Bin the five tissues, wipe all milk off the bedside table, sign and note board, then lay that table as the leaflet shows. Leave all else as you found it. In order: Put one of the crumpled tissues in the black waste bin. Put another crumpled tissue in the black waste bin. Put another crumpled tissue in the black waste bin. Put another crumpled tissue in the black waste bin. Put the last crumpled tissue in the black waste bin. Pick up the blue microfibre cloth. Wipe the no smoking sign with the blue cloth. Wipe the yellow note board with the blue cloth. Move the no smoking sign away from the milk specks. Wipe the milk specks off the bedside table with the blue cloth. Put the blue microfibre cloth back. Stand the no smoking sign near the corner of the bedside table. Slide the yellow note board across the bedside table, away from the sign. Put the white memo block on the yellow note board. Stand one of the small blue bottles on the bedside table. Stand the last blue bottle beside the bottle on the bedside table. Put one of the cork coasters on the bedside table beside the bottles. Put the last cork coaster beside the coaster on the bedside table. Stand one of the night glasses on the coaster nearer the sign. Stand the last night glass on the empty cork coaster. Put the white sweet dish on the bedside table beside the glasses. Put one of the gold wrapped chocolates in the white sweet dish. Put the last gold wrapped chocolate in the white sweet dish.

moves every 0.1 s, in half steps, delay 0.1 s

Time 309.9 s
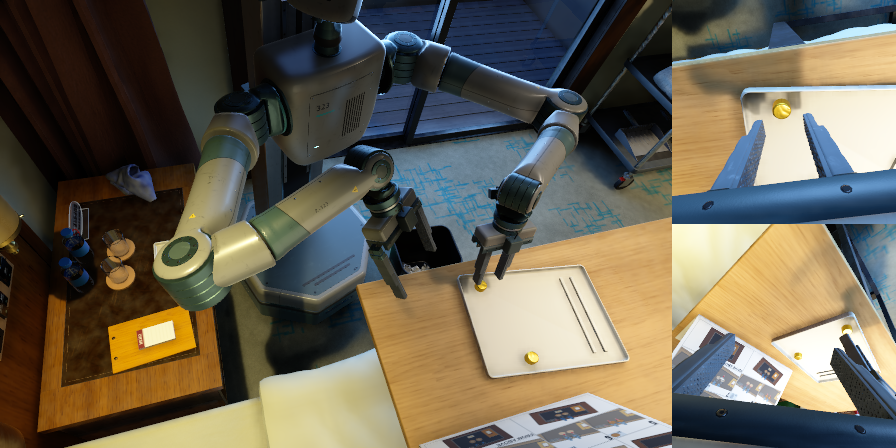C555 R561699356548581467556500583124e458658333 L617738372507597475596499526050e658678460

L501538496
L500522498
hold
hold
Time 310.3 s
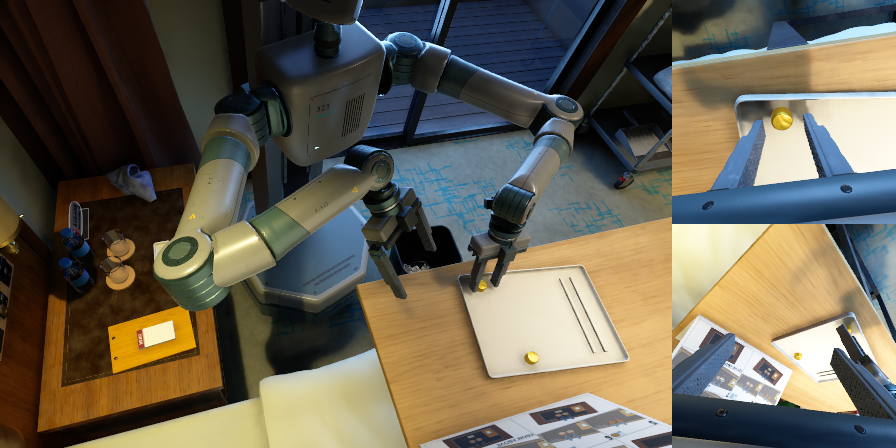C555 R561699356548581467556500583124e458658333 L617744371507597475596499526050e657681459

L500500502500502500474
hold
L500498502
hold
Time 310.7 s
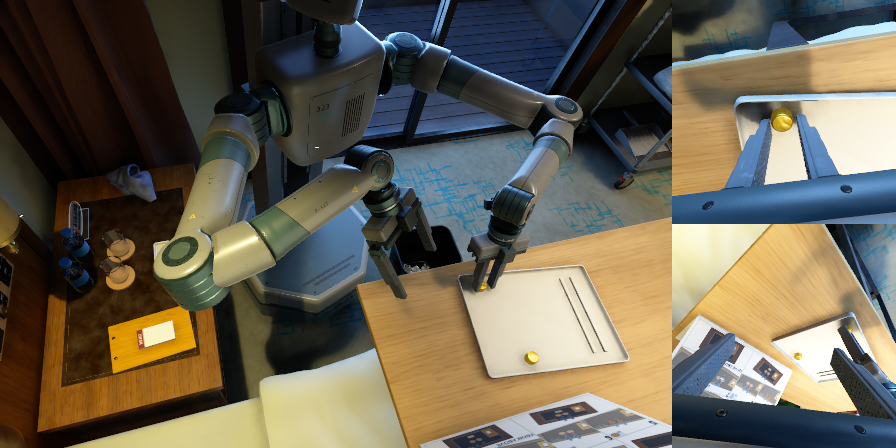C555 R561699356548581467556500583124e458658333 L617745371507597475597499526026e657681460

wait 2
R519506495500506500493 L498474502500498500500
R543514487502512502482 L495450503500500500500
R573524478504520503500 L485426518500506502500
R592530472504526503487 L473422538500518502500
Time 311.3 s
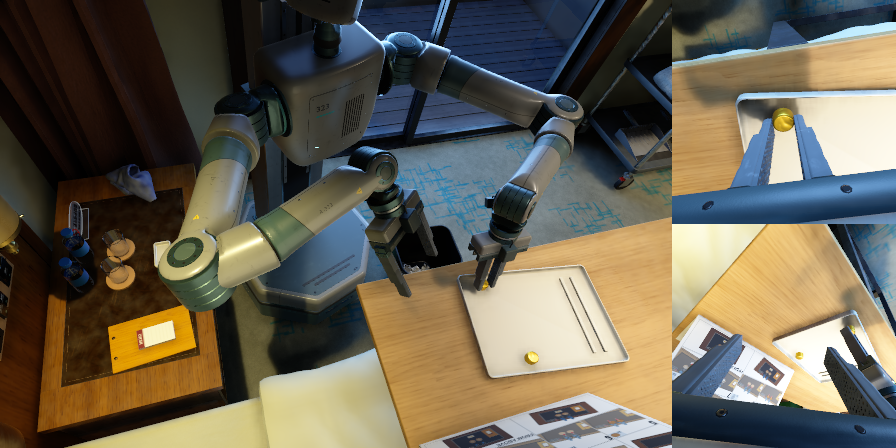C555 R565700355547582466559500581106e465659333 L616740371507597475597499526026e658677460

R606536466504530503500 L454432565500532502500e514464535
R611538467504532503488 L440450589500544500500e520476548
R612538465504534503500 L429466603500550500500e521482554
R614538465504534503488 L426474609500552500500
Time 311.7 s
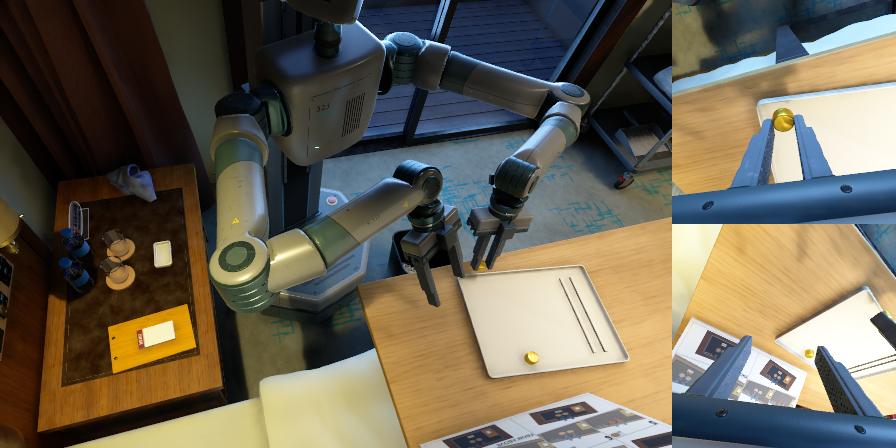C555 R583707348538584461572499569081e486661335 L609729382502596474600500507026e661672467

R614540465504532503500 L427476605500552500500
R614538463504532503489e618520543 L430474599502550500500
R612536463504532503500e619516552 L443478583502542500500
R612536465504530501500e616518557 L454484563502530500500
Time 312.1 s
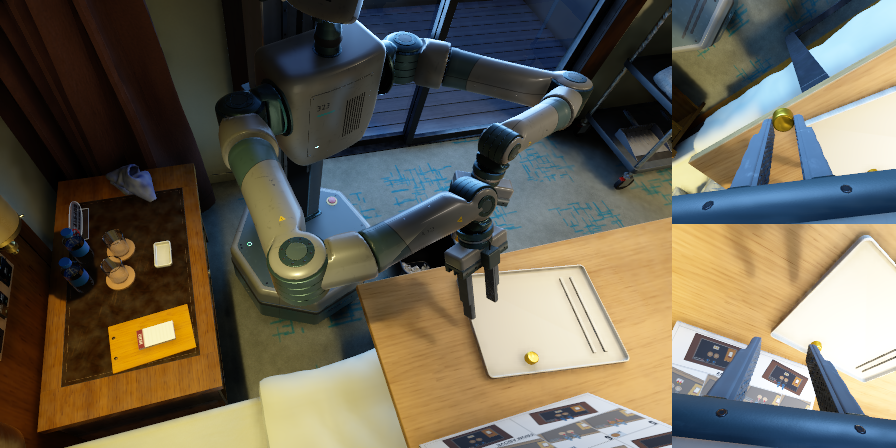C555 R603714341528586457584499554058e507664342 L597725400494596474597499477026e663670475

R612536465504530501500 L473492538502518500500
R612538465502528500500
R606534466502526500500
R597532470502522500500
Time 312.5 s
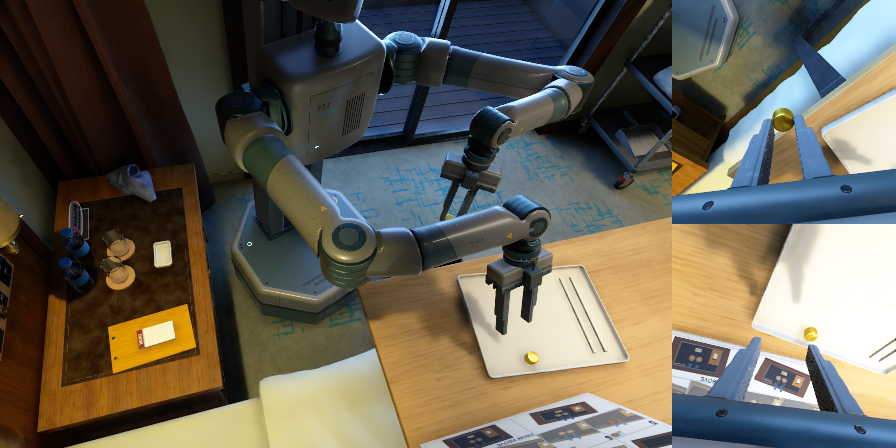C555 R620720335519588456592500540058e523666350 L593723406492596475594499467026e664669476

R579526475500518500500
R562518481500514500500
R539510487
R517502493498504498500
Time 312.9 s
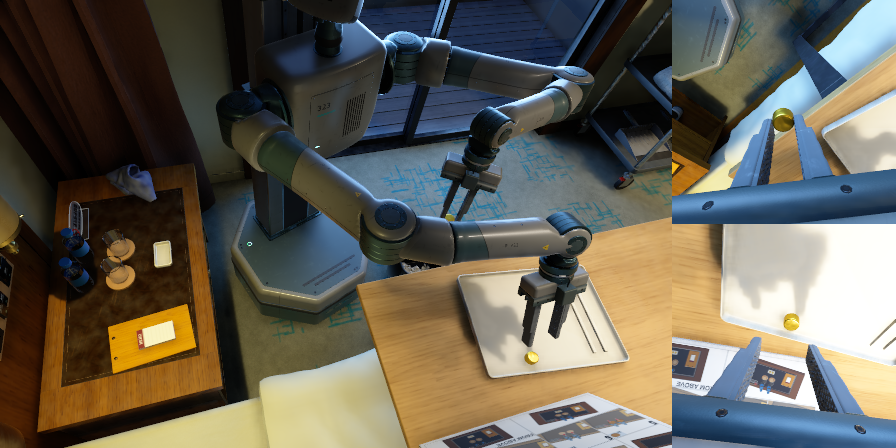C555 R636725330512589455596501527058e543670367 L593723407492597475594500467026e664669476

R503498496498502498500
R498498500
hold
hold
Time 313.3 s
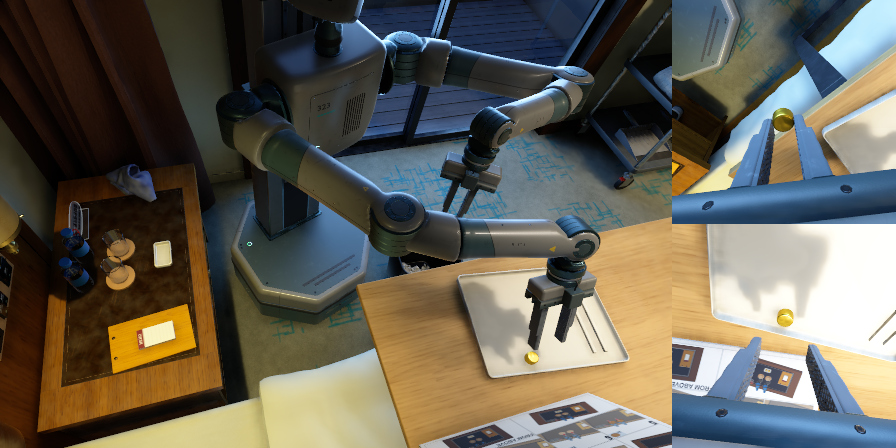C555 R637726329512588455597500526058e544671368 L593723406492597475594500467026e664669476

R499514496500500500496
R497532491500500500492
R499554486
R499562484
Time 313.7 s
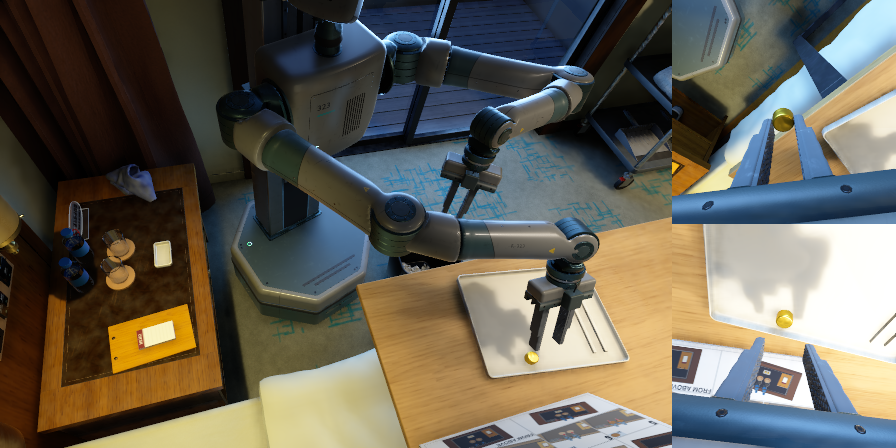C555 R638728329512588455597500526051e545672368 L593723407491597475594500467026e664669476

R499560486
R498552487
R500544490e504524511
R499536492
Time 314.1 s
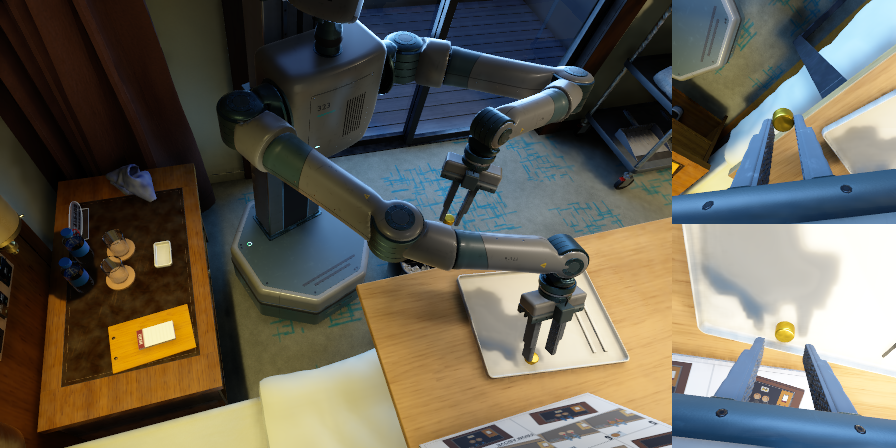C555 R638740326512588455597500526050e545679369 L593723407491597475594500467026e664669476

R499522494
hold
hold
R496498501500498498474
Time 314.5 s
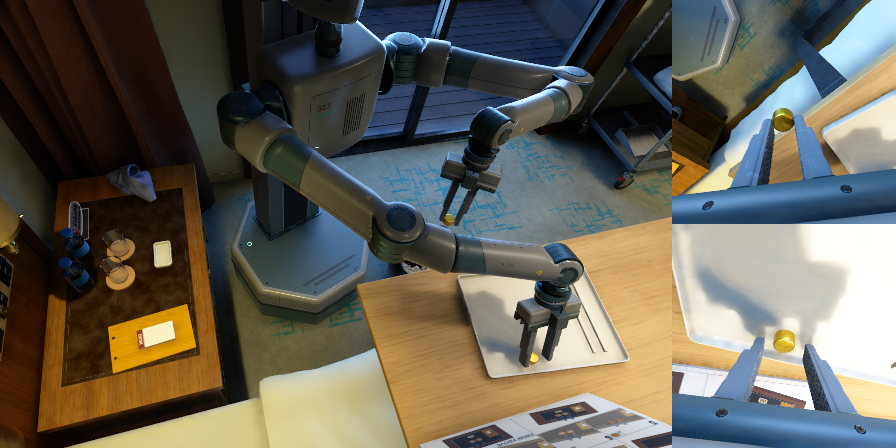C555 R638744325512588455597500526050e546681370 L593723407491597475594500467026e664670476

hold
R496498501
R498498502500500500500
hold
